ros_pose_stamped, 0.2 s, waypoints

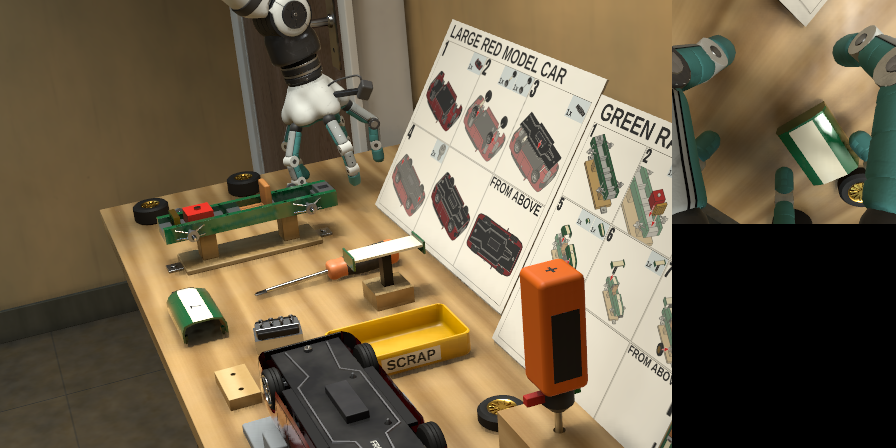R 694 52 55, 20 -7 -98, -95 24 -22, 115, tips 0 -65 147, 62 -20 147, 39 53 147, -38 53 147, -61 -20 147. Base. Camera 215 -1505 628, 26 89 -38, 94 -33 -11
pose: {position: {x: 0.6935, y: 0.0523, z: 0.0547}, orientation: {x: -0.609, y: 0.786, z: -0.093, w: 0.059}}
gripper: {position: 0.1147}
thumb: {thumb_x: 0.0000, thumb_y: -0.0647, thumb_z: 0.1469}
index: {index_x: 0.0617, index_y: -0.0201, index_z: 0.1470}
middle: {middle_x: 0.0388, middle_y: 0.0532, middle_z: 0.1467}
ring: {ring_x: -0.0383, ring_y: 0.0532, ring_z: 0.1466}
little: {little_x: -0.0614, little_y: -0.0199, little_z: 0.1466}
base: {forward: 0.0000, left: 0.0000, turn_left: 0.000}

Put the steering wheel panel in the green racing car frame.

pose: {position: {x: 0.7086, y: 0.0565, z: 0.0802}, orientation: {x: -0.588, y: 0.795, z: -0.139, w: 0.054}}
gripper: {position: 0.0977}
thumb: {thumb_x: 0.0000, thumb_y: -0.0550, thumb_z: 0.1469}
index: {index_x: 0.0530, index_y: -0.0175, index_z: 0.1470}
middle: {middle_x: 0.0331, middle_y: 0.0456, middle_z: 0.1467}
ring: {ring_x: -0.0327, ring_y: 0.0455, ring_z: 0.1466}
little: {little_x: -0.0523, little_y: -0.0168, little_z: 0.1466}
base: {forward: -0.0001, left: -0.0001, turn_left: 0.000}
